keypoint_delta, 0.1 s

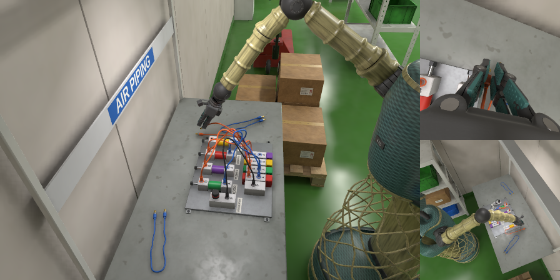R -77 969 1297, -45 89 12, 18 -4 98, 13. Base. Camera 1078, -3 64 77, 100 4 0

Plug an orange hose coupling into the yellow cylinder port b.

R485482491535515508530516483
